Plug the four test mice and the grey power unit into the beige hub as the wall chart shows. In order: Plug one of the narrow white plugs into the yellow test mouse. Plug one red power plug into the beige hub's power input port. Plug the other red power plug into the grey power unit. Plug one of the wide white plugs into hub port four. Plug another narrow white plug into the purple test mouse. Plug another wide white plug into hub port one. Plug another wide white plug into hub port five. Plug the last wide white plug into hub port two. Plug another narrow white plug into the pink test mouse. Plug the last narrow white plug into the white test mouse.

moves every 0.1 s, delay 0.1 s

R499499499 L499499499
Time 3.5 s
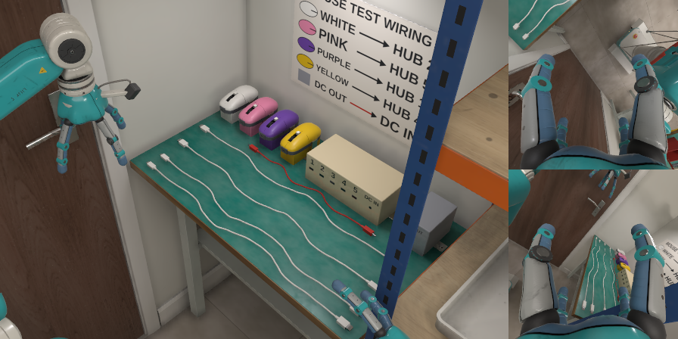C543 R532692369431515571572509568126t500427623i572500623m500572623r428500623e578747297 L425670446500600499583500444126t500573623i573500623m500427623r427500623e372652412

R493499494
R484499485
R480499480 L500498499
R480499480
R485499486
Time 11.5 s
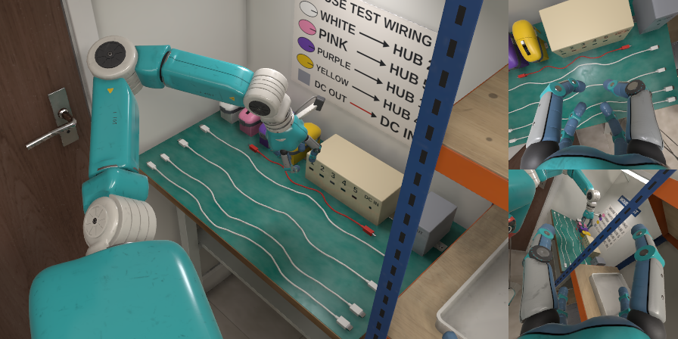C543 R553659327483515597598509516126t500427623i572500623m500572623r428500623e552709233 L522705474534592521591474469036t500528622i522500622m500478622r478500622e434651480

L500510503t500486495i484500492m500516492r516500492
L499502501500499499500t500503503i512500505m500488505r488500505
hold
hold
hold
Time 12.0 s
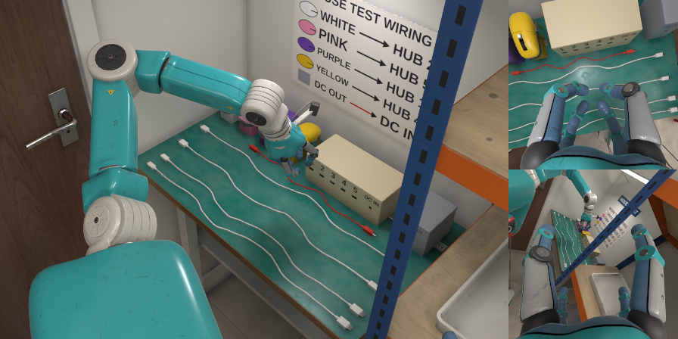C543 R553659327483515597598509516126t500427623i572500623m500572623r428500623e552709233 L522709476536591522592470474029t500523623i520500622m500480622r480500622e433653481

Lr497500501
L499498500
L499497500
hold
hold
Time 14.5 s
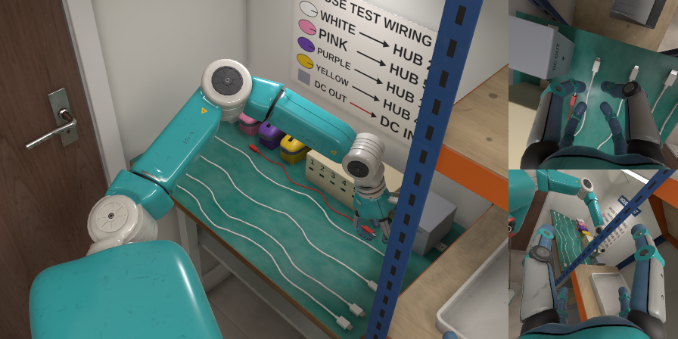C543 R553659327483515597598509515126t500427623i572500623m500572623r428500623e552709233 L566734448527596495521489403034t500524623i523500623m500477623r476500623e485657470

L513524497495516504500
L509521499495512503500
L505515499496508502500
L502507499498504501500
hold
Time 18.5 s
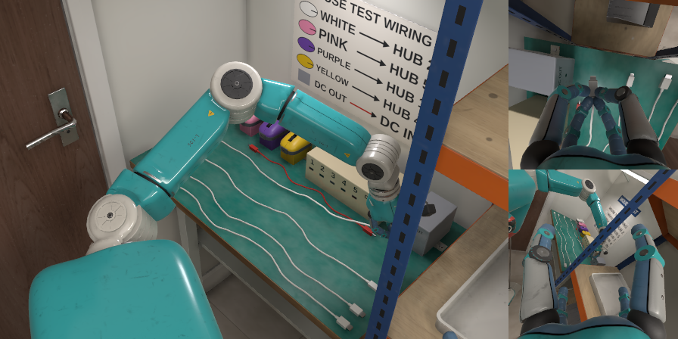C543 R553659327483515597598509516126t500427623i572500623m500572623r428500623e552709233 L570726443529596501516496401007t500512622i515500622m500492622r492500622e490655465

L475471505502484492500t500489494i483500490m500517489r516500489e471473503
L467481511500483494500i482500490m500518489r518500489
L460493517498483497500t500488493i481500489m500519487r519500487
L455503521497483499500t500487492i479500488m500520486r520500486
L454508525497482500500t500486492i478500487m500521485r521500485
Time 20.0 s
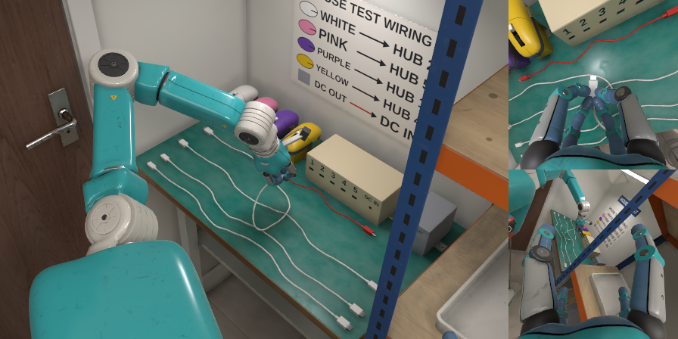C543 R553659327483515597598509516126t500427623i572500623m500572623r428500623e552709233 L511728487526593527590487459006t500512622i514500623m500493622r493500622e430659483

L474514539497483496500t500477484i467500474m500532472r531500472
L480516535495484495500
L486517530494485495500t500476483i466500472m500533470r532500470
L492515523494489496500t500475482i465500471m500534469r533500469
L496510516496493496500t500475481i464500470m500534468r534500468
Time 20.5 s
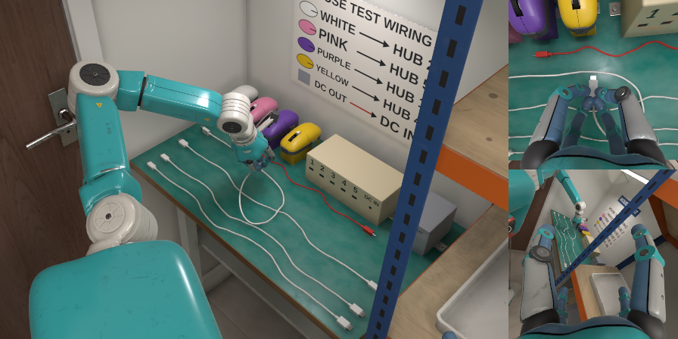C543 R553659327483515597598509516126t500427623i572500623m500572623r428500623e552709233 L500737506524593527597478489006t500512622i514500623m500493622r493500622e419665482

L498504508498496498500t500474480i464500468m500535466r534500466
hold
hold
hold
L506500505499500501500
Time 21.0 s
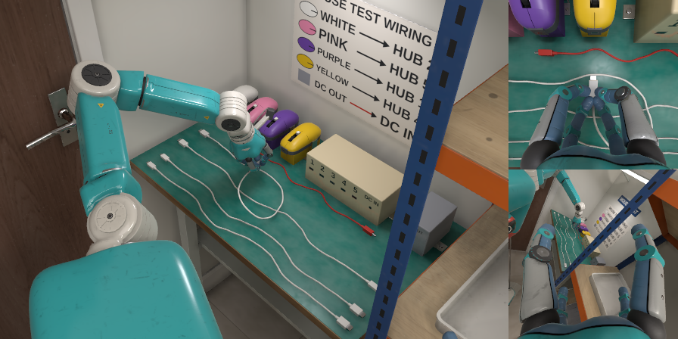C543 R553659327483515597598509515126t500427623i572500623m500572623r428500623e552709233 L500739509525593525597475494006t500512622i514500623m500493622r493500622e419665482

L514501511498500503500
L519501516497501505500
L520500518497501505500
L517500515
L512499511500500501500
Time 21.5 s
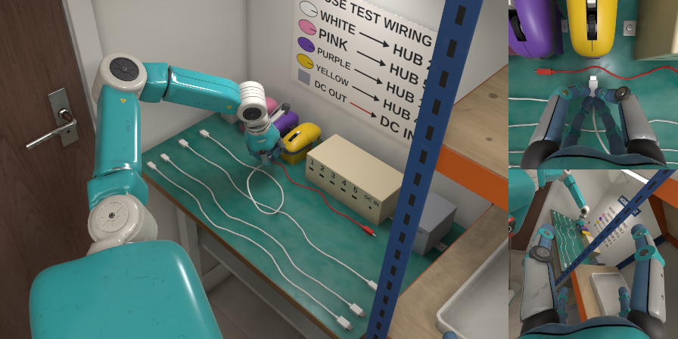C543 R553659327483515598598509515126t500427623i572500623m500572623r428500623e552709233 L508740516519596521598482495006t500512622i514500623m500493622r493500622e432663484

L508498507
L504499505
L503499503
L503498503
L503497503t500471476i461500462m500537460r537500460
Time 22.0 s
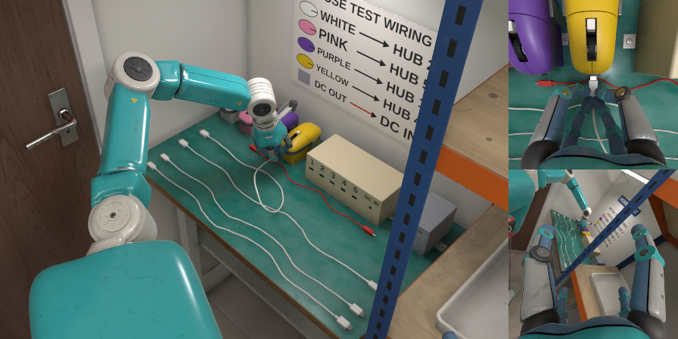C543 R553659327483515597598509515126t500427623i572500623m500572623r428500623e552709233 L511741519518596521598482495005t500512622i514500623m500493622r493500622e438663485

L504498503t500468472i458500456m500539453r539500453
L504498503t500466468i457500450m500541447r541500447
hold
hold
L500498500
L498498497
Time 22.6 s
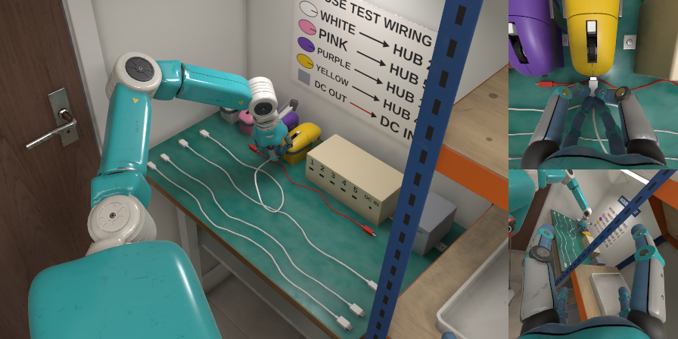C543 R553659327483515598598509516126t500427623i572500623m500572623r428500623e552709233 L511741519518596520598483495005t500512622i514500623m500493622r493500622e439663485

L497497497502500497500
L497497498503500496500t500468471i458500454m500540451r540500451
L499498500502500497500t500471477i461500463m500537461r537500461
L502499502501500499500t500474480i464500468m500535466r534500466
L503499503
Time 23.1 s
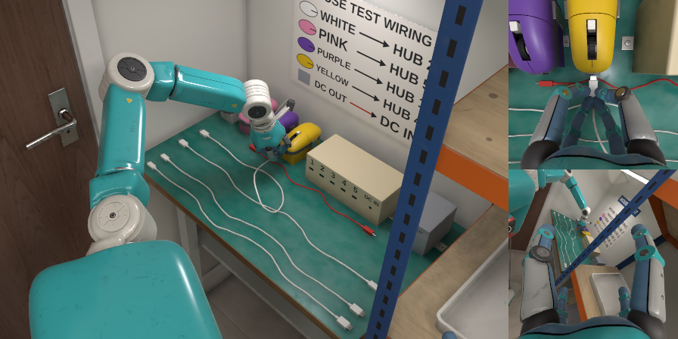C543 R553659327483515597598509516126t500427623i572500623m500572623r428500623e552709233 L511740519522595523597478494005t500512622i514500623m500493622r493500622e435663485

L504498504t500472478i462500465m500536463r536500463
Lt500470474i459500459m500539456r538500456
Lt500467470i457500453m500540450r540500450
Lt500466468i457500450m500541447r541500447
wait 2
L501499501
L499499499500500500500
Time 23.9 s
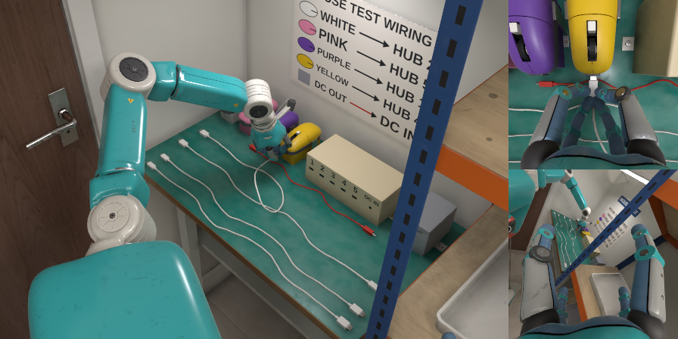C543 R552659326483515598598509516126t500427623i572500623m500572623r428500623e552709233 L511740519521595523598479494005t500512622i514500623m500493622r493500622e436663485

L498500499497500504500
L499500500494500507500t500468471i458500454m500540451r540500451
L502500502495500505500t500471477i461500463m500537461r537500461
L503499503t500474480i464500468m500535466r534500466
L503500503t500472478i462500465m500536463r536500463
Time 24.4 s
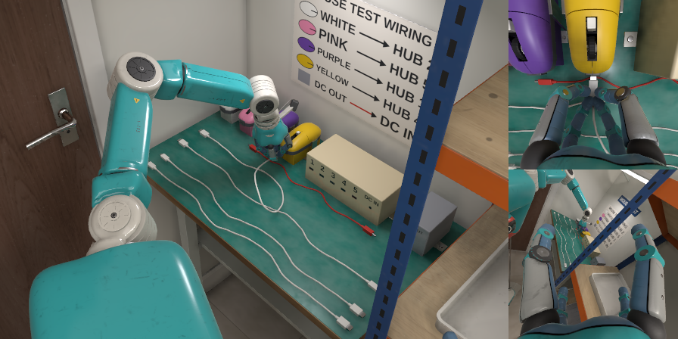C543 R553659327483515598598509515126t500427623i572500623m500572623r428500623e552709233 L511740519515597518599485495005t500512622i514500623m500493622r493500622e440663485

L504500504t500470474i459500459m500539456r538500456
Lt500467470i457500453m500540450r540500450
Lt500466468i457500449m500541446r541500446
hold
Li457500450r541500447
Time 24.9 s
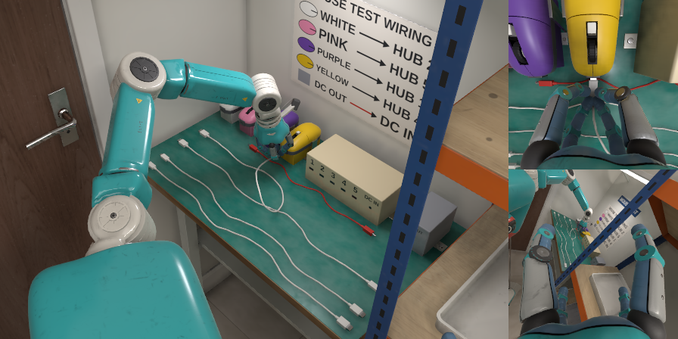C543 R552659326483515598598509515126t500427623i572500623m500572623r428500623e552709233 L512740519515597517599486495005t500512622i514500623m500493622r493500622e441663485

L503500503
L504500503501500498500
L505500504502500497500
L506499505503500499500
L507499506504500501500
L506499505501500499500
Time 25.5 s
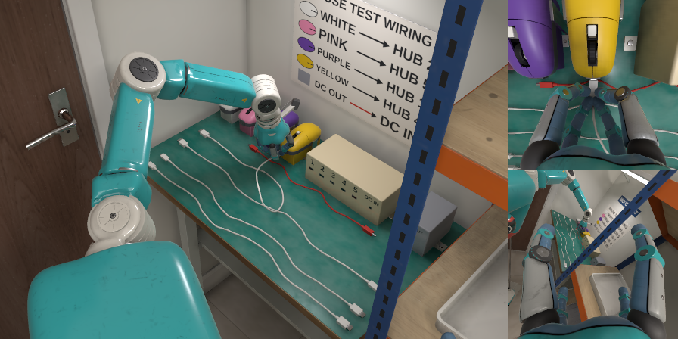C543 R552659326483515598598509516126t500427623i572500623m500572623r428500623e552709233 L512740520515597519599486495005t500512622i514500623m500493622r493500622e441663485

L504499504499500496500
L503499503
L502499502501501499500
L501499500
L499499499
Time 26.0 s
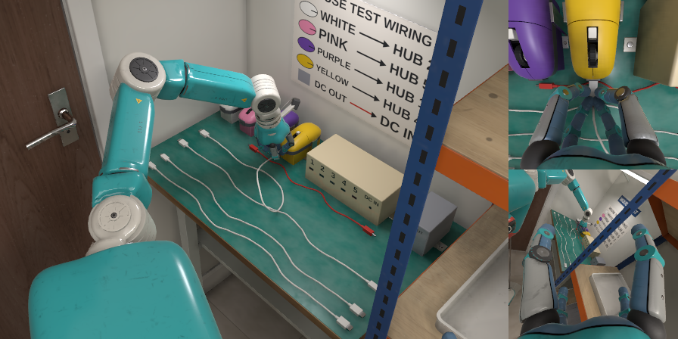C543 R553659327483515598598509516126t500427623i572500623m500572623r428500623e552709233 L512740520517597519599484495005t500512622i514500623m500493622r493500622e441663485

hold
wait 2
Lt500469473i459500456m500539454r538500454
L500499500t500483487i473500479m500523479r523500479
L499499499t500504499i499500497m500495498r495500498
L498498498t500512501i510500500m500483501r483500501
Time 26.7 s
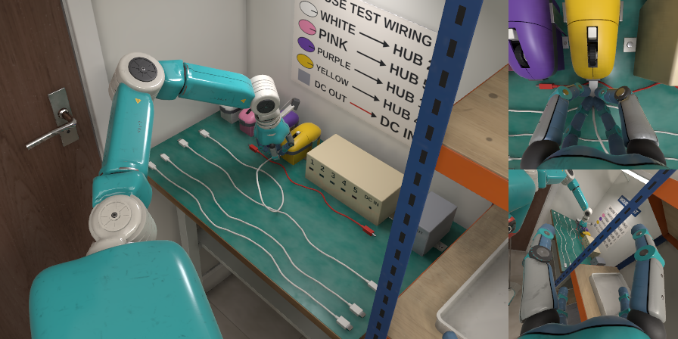C543 R553659327483515597598509516126t500427623i572500623m500572623r428500623e552709233 L512740520517597519599484495005t500512622i514500622m500493622r493500622e440663485

Lt500514502i511500501m500481502r480500502
Lt500510502i511500502
Lt500503501i504500501m500494501r494500501
hold
L499497499t500504500i505500500m500495500r496500500
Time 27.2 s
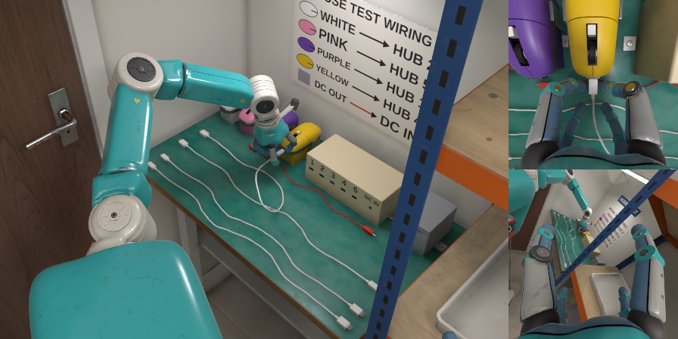C543 R553659327483515597598509515126t500427623i572500623m500572623r428500623e552709233 L512740520517597519598483495037t500525623i525500623m500475623r475500623e440663485

L497488494501502500500t500513500i513500500m500487500r487500500
L496478487503504499500t500521500i521500500m500479500r479500500
L496475478507508499500t500525500i525500500m500475500r475500500
L499478471510512499500t500526500i527500500m500473500r473500500
L503484465510515500500t500526500i528500500m500472500r472500500
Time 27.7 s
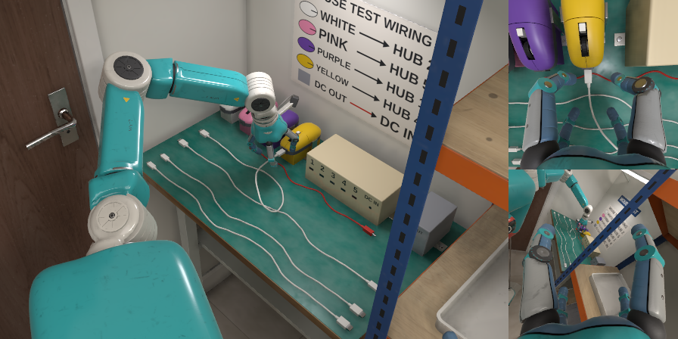C543 R553659327483515597598509516126t500427623i572500623m500572623r428500623e552709233 L511733514519595523598483487076t500546624i544500623m500456624r456500624e433662484

L507489460508517501500t500516500i521500499m500480499r480500499
L511493457505518502500t500510499i511500499m500489499r489500499
L514496456503518503500
L517498456502518504500
L519499457500518505500
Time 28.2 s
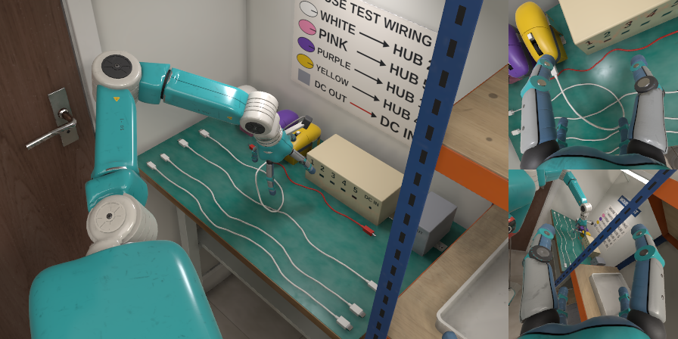C543 R553659327483515597598509516126t500427623i572500623m500572623r428500623e552709233 L516728493526592528589489455126t500573623i573500623m500427623r427500623e432661483

L521499460498517506500e531489498
L523500464498517507500
L525499469497517508500
L525500472496516509500
L525503477495515510500
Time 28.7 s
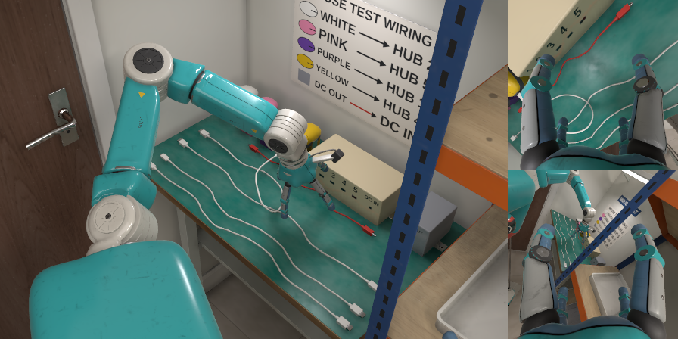C543 R553659327483515598598509515126t500427623i572500623m500572623r428500623e552709233 L528728472522596518570497429126t500573623i573500623m500427623r427500623e449656482

L523507482495514511500
L521512487494513511500
L519515491494513511500
L516518496494512512500
L514520499494510512500
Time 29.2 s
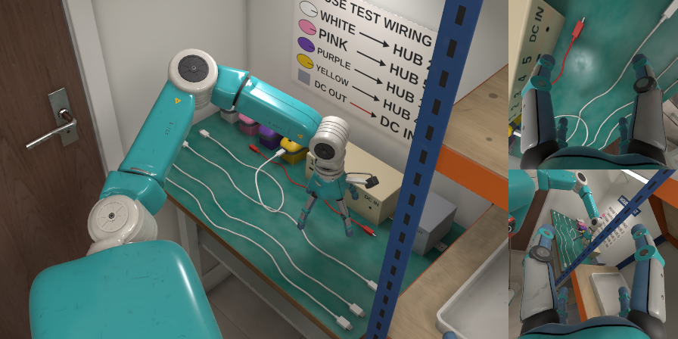C543 R553659327483515598598509515126t500427623i572500623m500572623r428500623e552709233 L540734463505600504549501413126t500573623i573500623m500427623r427500623e471658478

L510517501495508509500e525514492
L506513501496506506500e519510493
L502506500498503503500
L501501500499501501500
hold
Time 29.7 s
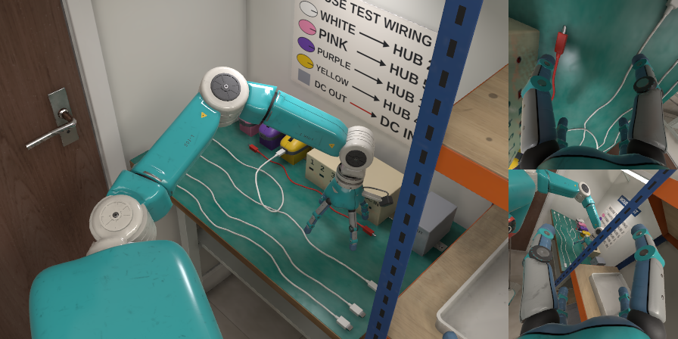C543 R553659327483515597598509515126t500427623i572500623m500572623r428500623e552709233 L545742463489599496537500407126t500573623i573500623m500427623r427500623e483664474

hold
L495490500
L491481500
L488475500
L487473500
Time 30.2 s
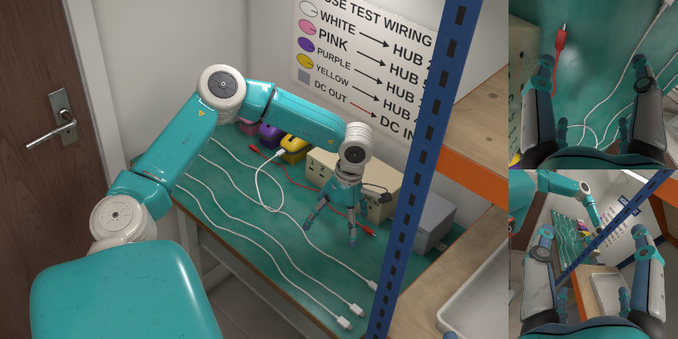C543 R553659327483515597598509516126t500427623i572500623m500572623r428500623e552709233 L543738463489599496537500407126t500573623i573500623m500427623r427500623e481662475

L489476500
L491482500
L495489500
hold
hold
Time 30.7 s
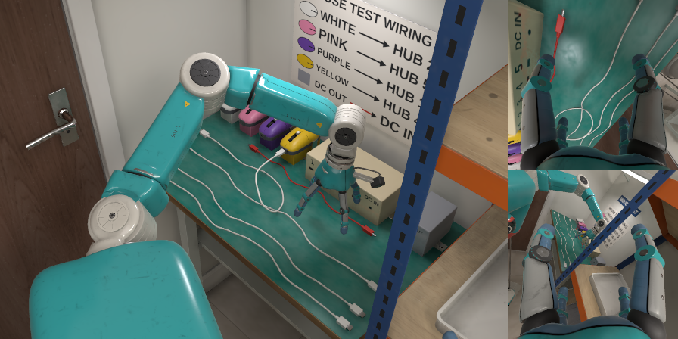C543 R553659327483515597598509516126t500427623i572500623m500572623r428500623e552709233 L538728463489599496537500407126t500573623i573500623m500427623r427500623e474658476

hold
L503507500
L506515501
L510522501
L511524501
